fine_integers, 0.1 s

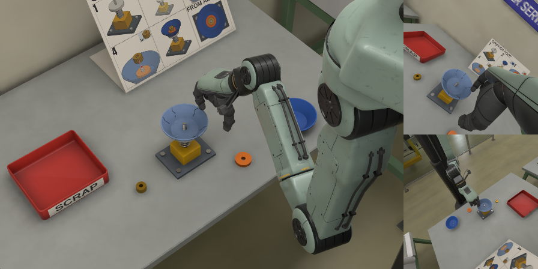R 489 -192 180, -1 0 -100, 98 -21 -1, 47, tips 19 11 149, 19 102 150, 8 52 89, -13 48 80. Base. Camera -127 683 1442, 37 -50 -78, -81 -59 -1
48927,-19159,18018,-24388,-19751,93,4655,1933,1115,14867,1943,10167,15004,830,5192,8906,-1339,4823,7962,0,0,0

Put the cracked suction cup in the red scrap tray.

53022,-16625,18309,-24358,-19775,-7,6116,1933,15,14867,1943,11267,15003,831,5193,8918,-1338,4823,7973,-4,1,-1
